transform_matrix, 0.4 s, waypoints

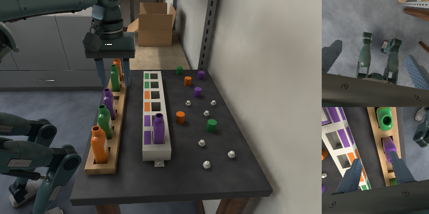R 267 -512 159, 0 0 -100, -73 68 0, 50. L 398 124 319, 0 0 -100, 0 -100 0, 110. Base. Camera 16 -906 420, 59 54 -60, 69 -72 3
right matrix: -0.679 -0.734 0.004 0.267 -0.734 0.679 0.004 -0.512 -0.006 -0.001 -1.000 0.159; gripper: 0.050
left matrix: 1.000 0.001 0.000 0.398 0.001 -1.000 0.000 0.124 0.000 0.000 -1.000 0.319; gripper: 0.110
base: 0.000 0.000 0.000

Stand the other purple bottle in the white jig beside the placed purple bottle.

right matrix: -0.679 -0.734 0.005 0.262 -0.734 0.679 0.011 -0.471 -0.011 0.004 -1.000 0.140
left matrix: 1.000 0.001 0.001 0.398 0.001 -1.000 -0.001 0.124 0.001 0.001 -1.000 0.319
